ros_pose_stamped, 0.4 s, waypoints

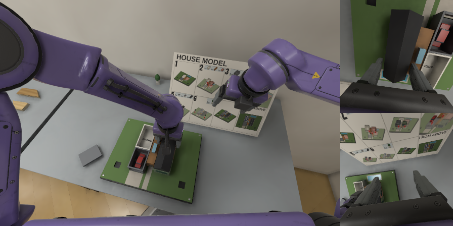R 424 -200 1042, 28 4 -96, -25 -96 -11, 80. L 378 -5 877, 0 -1 -100, 27 96 -1, 66. Base. Head -1 55. Camera 122 -2 1434, 57 -1 -82, -3 -100 0
right_pose: {position: {x: 0.4239, y: -0.1996, z: 1.0420}, orientation: {x: -0.981, y: 0.132, z: -0.140, w: 0.040}}
right_gripper: {position: 0.0804}
left_pose: {position: {x: 0.3785, y: -0.0045, z: 0.8767}, orientation: {x: 0.134, y: 0.991, z: -0.005, w: 0.002}}
left_gripper: {position: 0.0664}
base: {forward: 0.0000, left: 0.0000, turn_left: 0.000}
head: {pan: -0.025, tilt: 0.959}

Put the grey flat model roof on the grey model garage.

right_pose: {position: {x: 0.4233, y: -0.1995, z: 1.0422}, orientation: {x: -0.980, y: 0.134, z: -0.139, w: 0.037}}
left_pose: {position: {x: 0.3768, y: 0.0238, z: 0.9205}, orientation: {x: 0.134, y: 0.991, z: -0.006, w: 0.002}}
left_gripper: {position: 0.0764}
base: {forward: 0.0004, left: 0.0000, turn_left: 0.000}
